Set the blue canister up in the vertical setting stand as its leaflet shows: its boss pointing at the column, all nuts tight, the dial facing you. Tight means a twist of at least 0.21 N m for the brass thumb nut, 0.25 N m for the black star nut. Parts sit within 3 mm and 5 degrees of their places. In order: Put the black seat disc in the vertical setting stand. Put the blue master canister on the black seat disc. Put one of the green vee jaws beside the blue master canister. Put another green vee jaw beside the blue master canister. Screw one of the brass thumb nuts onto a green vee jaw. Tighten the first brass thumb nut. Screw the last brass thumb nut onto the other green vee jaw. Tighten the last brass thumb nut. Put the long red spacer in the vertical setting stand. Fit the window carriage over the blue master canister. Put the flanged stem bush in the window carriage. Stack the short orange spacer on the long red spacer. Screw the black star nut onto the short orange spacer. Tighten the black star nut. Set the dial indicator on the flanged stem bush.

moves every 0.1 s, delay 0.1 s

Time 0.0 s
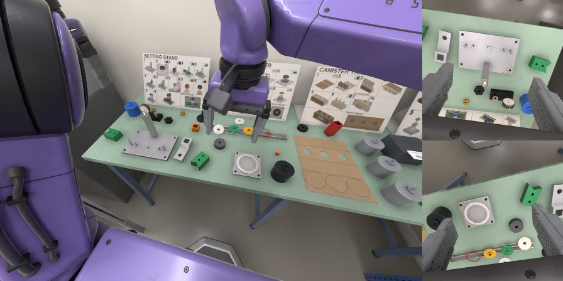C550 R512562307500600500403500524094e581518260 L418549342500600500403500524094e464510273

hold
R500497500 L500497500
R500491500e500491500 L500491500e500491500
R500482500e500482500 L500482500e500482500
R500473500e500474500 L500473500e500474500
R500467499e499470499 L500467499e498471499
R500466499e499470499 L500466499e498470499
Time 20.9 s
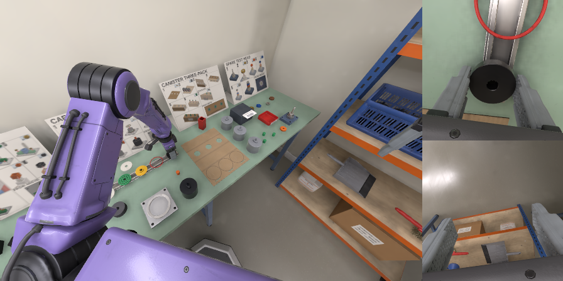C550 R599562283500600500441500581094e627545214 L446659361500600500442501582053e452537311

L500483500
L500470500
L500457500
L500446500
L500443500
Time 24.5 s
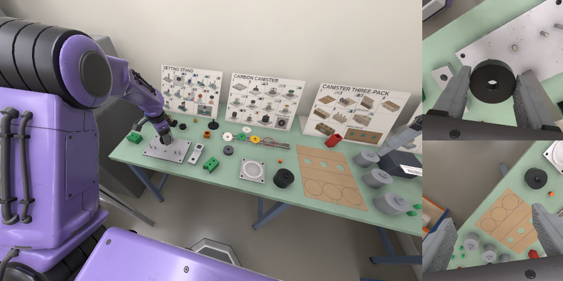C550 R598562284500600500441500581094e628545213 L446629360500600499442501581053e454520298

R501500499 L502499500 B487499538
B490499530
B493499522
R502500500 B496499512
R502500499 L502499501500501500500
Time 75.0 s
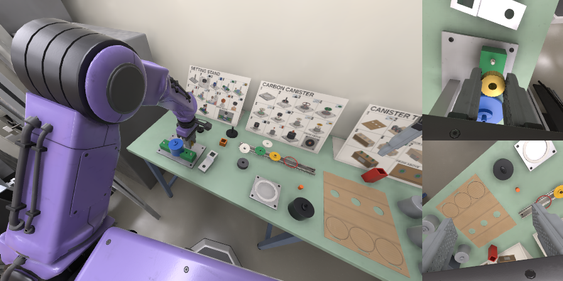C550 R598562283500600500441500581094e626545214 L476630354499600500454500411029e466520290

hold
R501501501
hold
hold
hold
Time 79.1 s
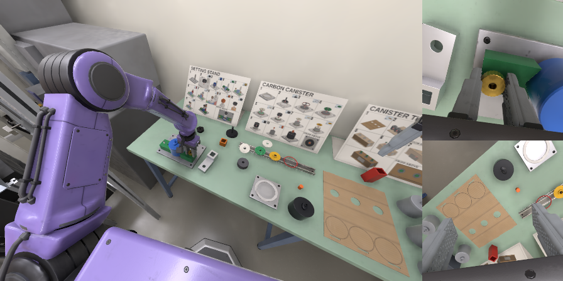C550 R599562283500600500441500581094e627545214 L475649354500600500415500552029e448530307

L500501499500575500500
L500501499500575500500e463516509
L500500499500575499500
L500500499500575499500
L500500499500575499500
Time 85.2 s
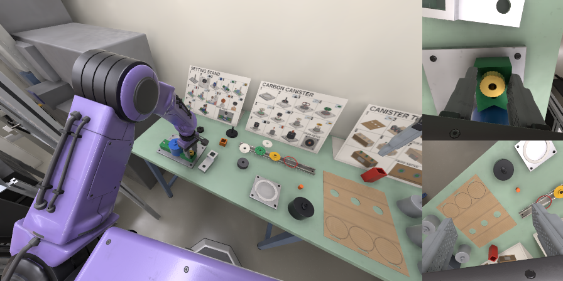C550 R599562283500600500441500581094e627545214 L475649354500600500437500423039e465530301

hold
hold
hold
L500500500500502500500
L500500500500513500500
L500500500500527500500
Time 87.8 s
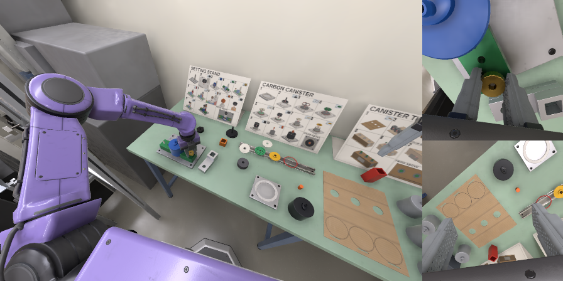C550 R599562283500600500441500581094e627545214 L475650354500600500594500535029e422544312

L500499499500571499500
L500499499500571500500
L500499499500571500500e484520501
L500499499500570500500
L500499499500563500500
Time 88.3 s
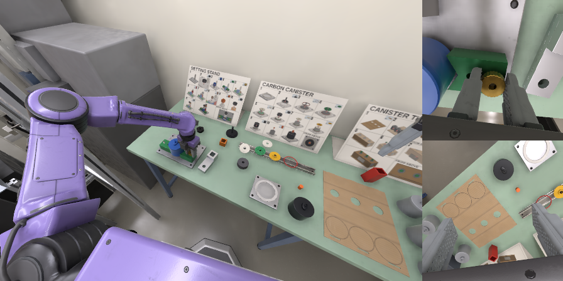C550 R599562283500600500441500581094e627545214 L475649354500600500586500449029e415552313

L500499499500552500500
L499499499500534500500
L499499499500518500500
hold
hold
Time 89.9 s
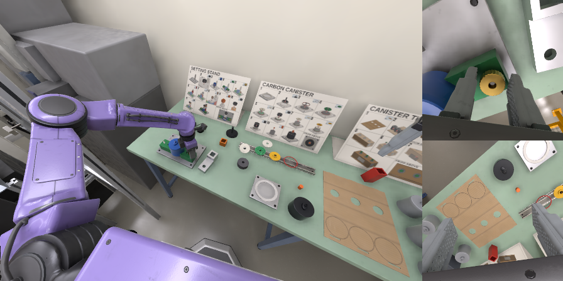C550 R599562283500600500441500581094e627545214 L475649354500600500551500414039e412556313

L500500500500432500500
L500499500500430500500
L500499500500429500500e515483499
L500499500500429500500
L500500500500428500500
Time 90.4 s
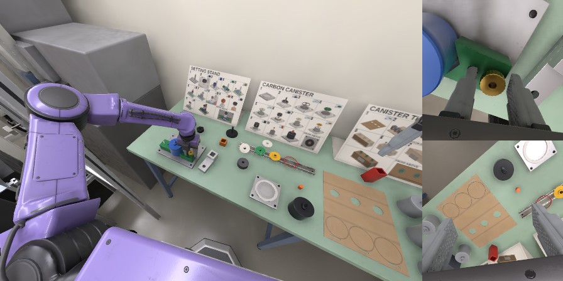C550 R599562283500600500441500581094e627545214 L475649354500600500599500488039e417549313

L500500500500428500500
L500500500500428500500
L500499500500429500500
L500499500500429500500e524481495
L499499500500429500500
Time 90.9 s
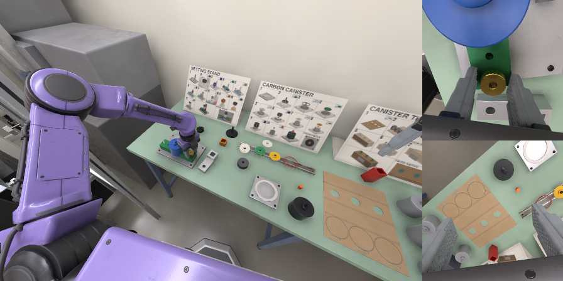C550 R599562283500600500441500581094e627545214 L475649354500600500571500570039e426541312

L499500500499429500500
L499500501500429500500
L500500501500429500500
L500499501500429500500
L500499500500429500500
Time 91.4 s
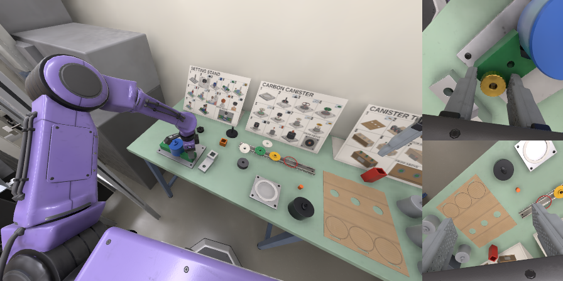C550 R599562283500600500441500581094e627545214 L475650354500600500481500598039e438534309

L500499500500429500500
L500500500500429500500
L500500500500429500500
L500500501500429500500
L500499500500429499500
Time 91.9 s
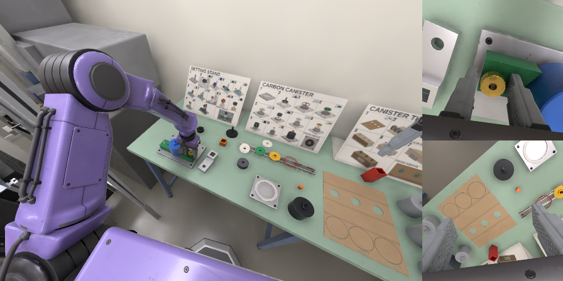C550 R599562283500600500441500581094e627545214 L475649354500600500404500528039e451530306

L500500500500429499500
L500500500500434500500
L500500500500442500500e520501494
L500500500500457500500
L500500500500475500500
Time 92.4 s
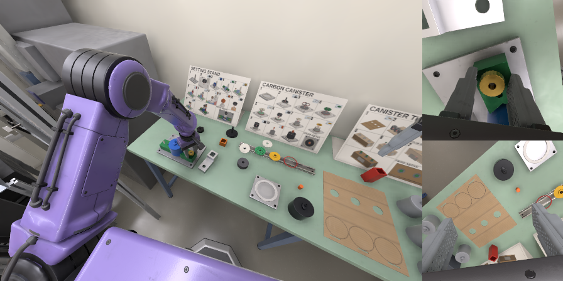C550 R599562283500600500441500581094e627545214 L475649354500600500417500445039e462529303

hold
hold
L500500500500499500500
hold
hold
L500500500500500500480
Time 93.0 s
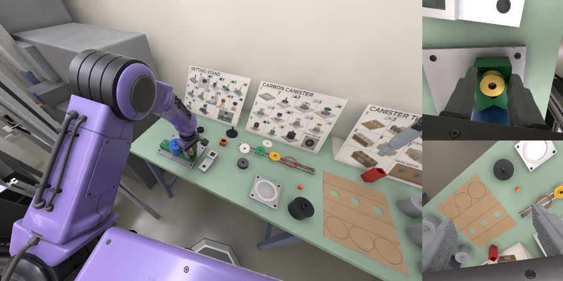C550 R599562283500600500441500581094e627545214 L475649354500600500437500422039e464530302

hold
hold
hold
L500500500500502500500
L500500500500513500500
L500500500500528500500
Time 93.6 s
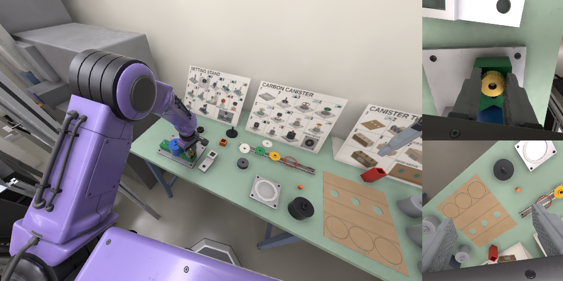C550 R599562283500600500441500581094e627545214 L475649354500600500436500423029e464530302

L500500500500545500500
L500500500500558500500
L500500500500566500500
L500500500500570500500
L500500500500571500500
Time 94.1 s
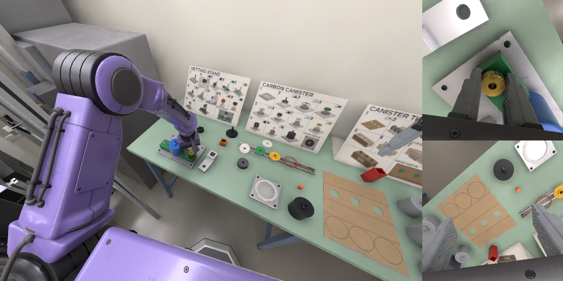C550 R599562283500600500441500581094e627545214 L475650354500600500402500481029e457529304

L500500500500571500500
L500500500500571500500
L500500500500571500500
L500500500500571500500
L500500500500571500500
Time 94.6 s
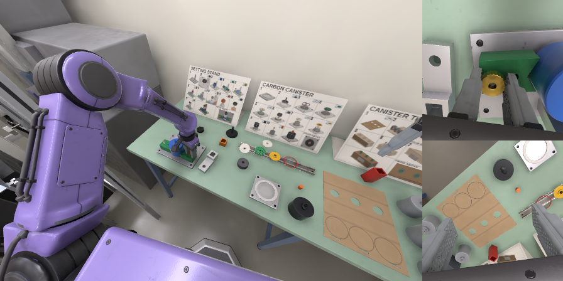C550 R599562283500600500441500581094e627545214 L475650354500600500431500572029e445531308

L500500500500571500500e466514508
L500499500500571500500
L500499500500571500500
L500499499500571499500
L500499499500571499500
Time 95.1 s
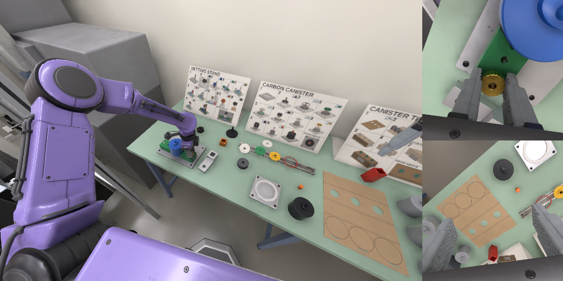C550 R599562283500600500441500581094e627545214 L475650354500600500522500597029e432537311

L500499499500571499500e471522505
L500499499500571500500
L500499499500571499500
L500499499500571499500
L500499499500571499500
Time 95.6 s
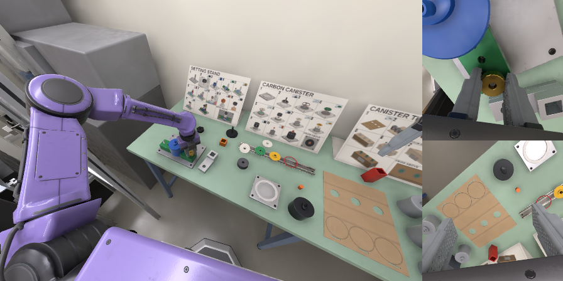C550 R599562283500600500441500581094e627545214 L475650354500600500594500535029e422544312

L500499499500571499500e480523502
L500499499500571499500
L500499499500571499500
L500499499500570499500
L500499499500563499500
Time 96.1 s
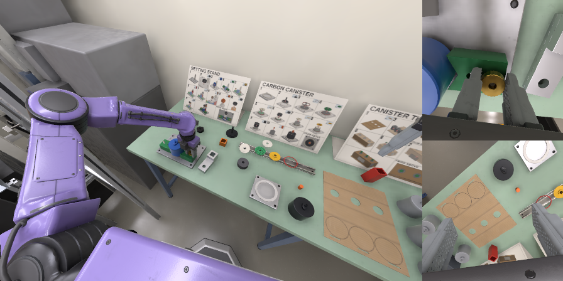C550 R599562283500600500441500581094e627545214 L475650354500600500581500441029e415553313

L500499499500552499500
L499499499500534499500
hold
L499499499500507500500
hold
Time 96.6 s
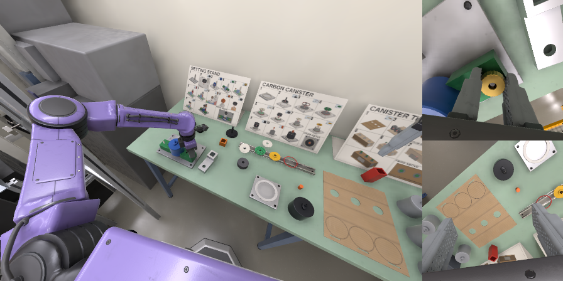C550 R599562283500600500441500581094e627545214 L475650354500600500536500407029e411557313

hold
hold
L499499499500500500510
hold
hold
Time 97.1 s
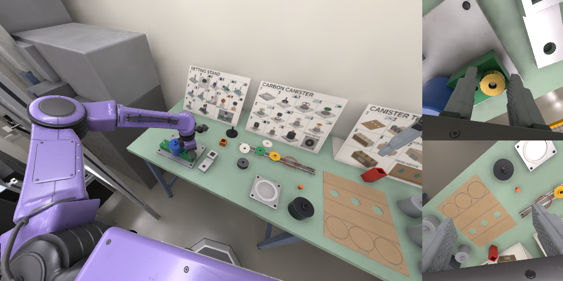C550 R599562283500600500441500581094e627545214 L475649354500600500535500406039e411557313

L500500500
L501500500500493500500e499502500
L501500500500480500500
L500500500500463500500
L500500500500448500500
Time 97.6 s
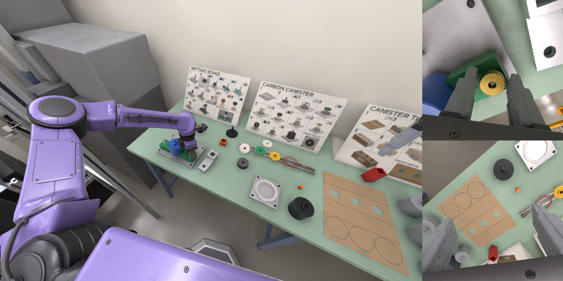C550 R599562283500600500441500581094e627545214 L475649354500600500542500409039e411557313

L500500500500437500500
L500500500500432500500e512483499
L500499500500430500500
L500499500500429500500
L500499500499429500500
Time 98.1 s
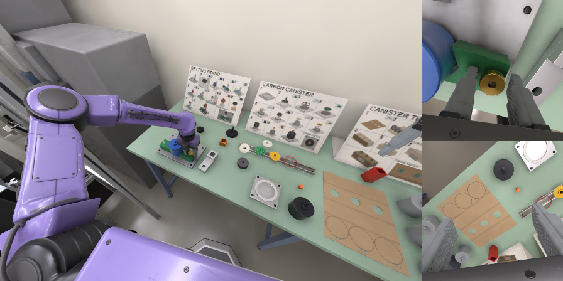C550 R599562283500600500441500581094e627545214 L475649354500600500598500478039e416551313

L500500500499428500500e517481498
L500500500500428500500
L500500500500428500500
L499500500500429500500
L499499500500429500500
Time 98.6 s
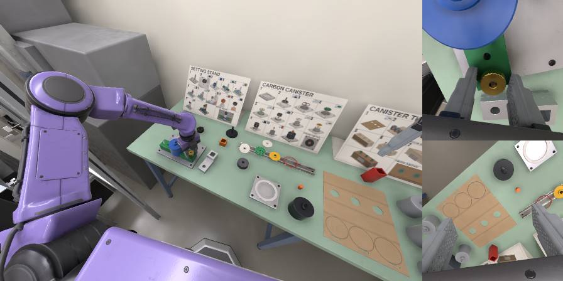C550 R599562283500600500441500581094e627545214 L475650354500600500571500570039e423543312

L500499500500429500500e526482494
L500499500500429500500
L500499501500429500500
L499500500499429500500
L500500501499429500500
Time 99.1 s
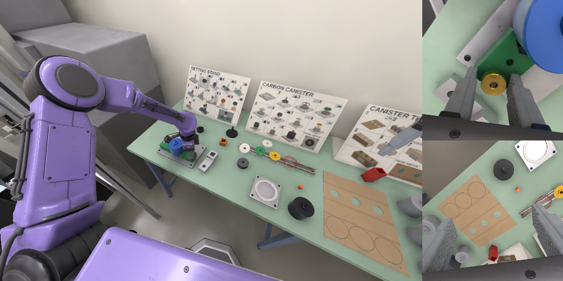C550 R599562283500600500441500581094e627545214 L475649354500600500490500600039e434535310

L500500500500429500500
L500499501500429500500
L500499500500429500500
L500500500500429500500
L500500500500429500500
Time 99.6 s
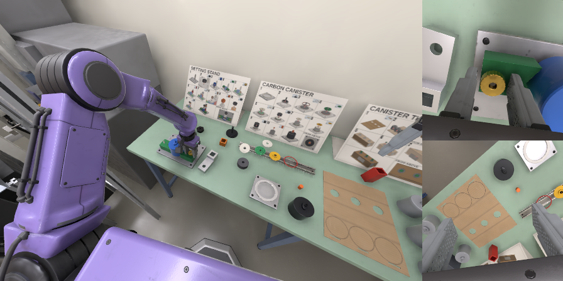C550 R599562283500600500441500581094e627545214 L475649354500600500407500537039e447530307

L500500500500429500500e527497492
L500500500500429500500
L500500500500434500500
L500500500500442500500
L500499500500457499500
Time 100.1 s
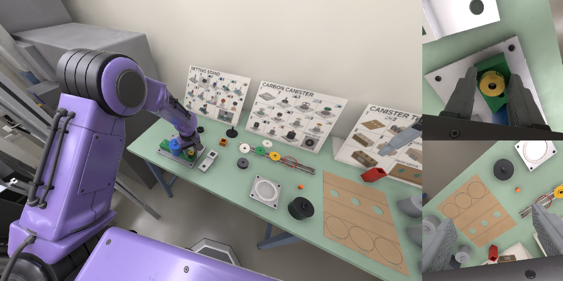C550 R599562283500600500441500581094e627545214 L475649354500600500417500445039e459529303

L500499500500475499500
hold
L499500500500496500500
hold
hold
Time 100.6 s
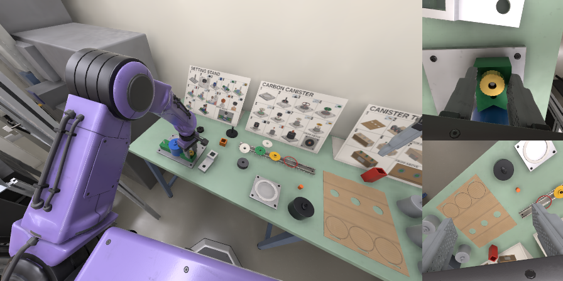C550 R599562283500600500441500581094e627545214 L475649354501600500437500423039e463529302

hold
L500500500500500500480
hold
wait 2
L500500500500503500500
L500500500500514500500
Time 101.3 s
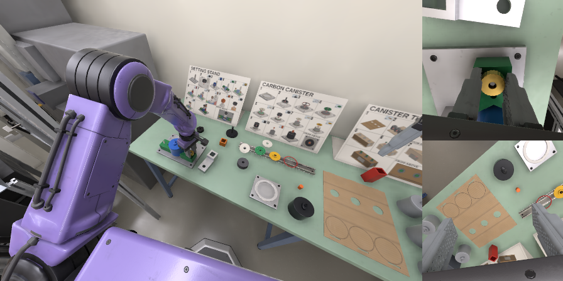C550 R599562283500600500441500581094e627545214 L475649354500600500437500422029e463529302

L500500500500528500500
L500500500500545500500
L500500500500558500500
L500500500500566500500
L500500500500569500500
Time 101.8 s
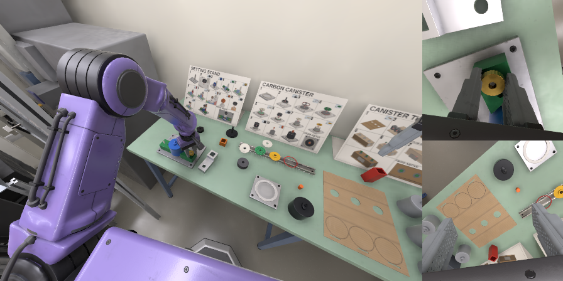C550 R599562283500600500441500581094e627545214 L475649354500600500411500455029e458529304

L500500500500570500500
L500500500500571500500
L500500500500571500500
L500500500500571500500
L500500500501571500500
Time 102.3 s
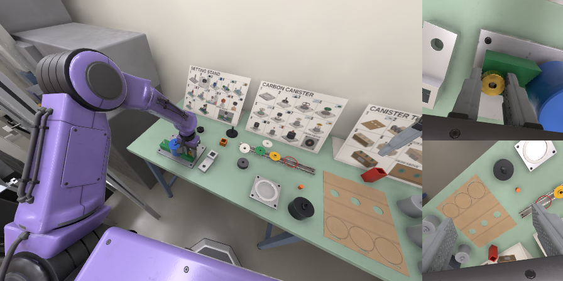C550 R599562283500600500441500581094e627545214 L475649354500600500412500548029e447531307

L500500500501571500500e466513509
L500500500501571500500
L501500500501571500500
L501500500500571499500
L501500499500571499500
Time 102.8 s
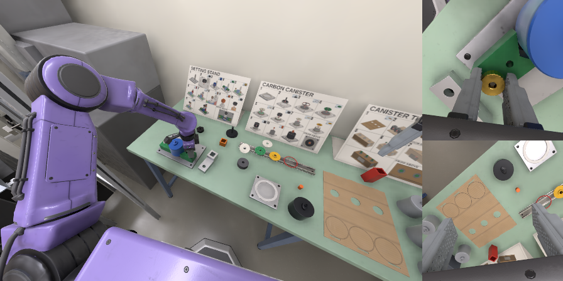C550 R599562283500600500441500581094e627545214 L475649354500600500483500598029e434536310

L501500499500571499500
L501500499500571499500
L500500499500571499500e472522504
L500500499500571499500
L500500499500571499500
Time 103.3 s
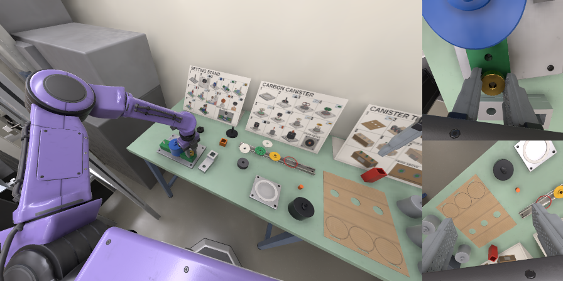C550 R599562283500600500441500581094e627545214 L475649354500600500579500561029e423543312

L500500499500571499500
L500500499500571499500e482522502
L500500499500571499500
L500500499500571499500
L500500499500570500500e485520500
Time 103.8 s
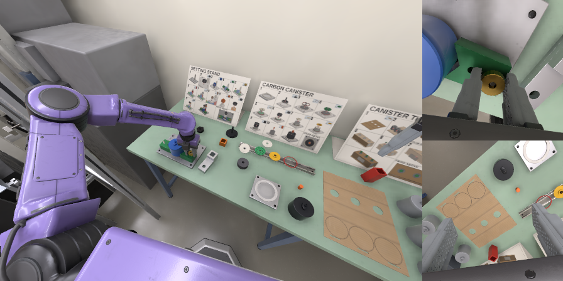C550 R599562283500600500441500581094e627545214 L475649354500600500594500467029e415551313

L500500499500563500500
L500499499500552500500
L499499499500534500500
L499499499500518500500
hold
